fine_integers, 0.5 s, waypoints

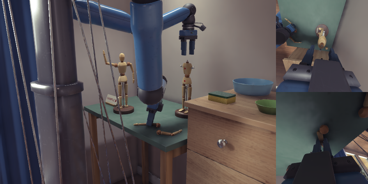R 425 25 17, -9 20 -97, -93 -37 1, 12. L 689 -45 362, 1 0 -100, 97 -26 1, 51. Base. Camera -583 -714 474, 76 61 -23, 63 -78 -2
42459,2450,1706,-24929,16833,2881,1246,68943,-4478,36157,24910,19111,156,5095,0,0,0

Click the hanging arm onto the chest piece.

51574,2832,13060,-26010,13661,-4726,11,68937,-4481,36160,24916,19098,163,5095,-8,-3,-3
